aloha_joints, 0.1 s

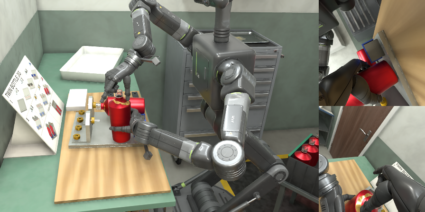R joints 130 6 -112 105 67 -50 88, 463 124 230, 18 10 -98, 86 46 21, 70, tips 14 -10 124, 16 105 124, 6 44 74, -10 41 66, -22 39 59. L joints 45 58 -59 114 128 -32 -152, 445 81 94, 73 -62 -28, 66 75 4, 67, tips 15 0 124, 20 -83 126, 3 -82 125, -13 -83 121, -28 -88 109. Torso joints 249. Base. Camera 554 1194 762, -21 -86 -46, -98 21 5
[0.788, 1.015, -1.031, 1.985, 2.239, -0.554, -2.648, 0.70, 0.015, 0.000, 0.124, 0.020, -0.083, 0.126, 0.003, -0.082, 0.125, -0.013, -0.083, 0.121, -0.028, -0.088, 0.109, 2.264, 0.107, -1.957, 1.837, 1.167, -0.876, 1.535, 0.73, 0.014, -0.010, 0.124, 0.016, 0.105, 0.124, 0.006, 0.044, 0.074, -0.010, 0.041, 0.066, -0.022, 0.039, 0.059, 0.249, 0.000, 0.000, 0.000]

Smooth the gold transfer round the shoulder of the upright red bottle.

[0.792, 1.015, -1.038, 1.981, 2.237, -0.558, -2.637, 0.55, 0.015, -0.063, 0.108, 0.020, -0.049, 0.118, 0.005, -0.061, 0.119, -0.012, -0.072, 0.120, -0.027, -0.077, 0.111, 2.263, 0.107, -1.957, 1.837, 1.167, -0.876, 1.534, 0.75, 0.015, -0.012, 0.123, 0.016, 0.105, 0.124, 0.006, 0.044, 0.074, -0.010, 0.041, 0.066, -0.021, 0.039, 0.059, 0.249, 0.000, 0.000, 0.000]
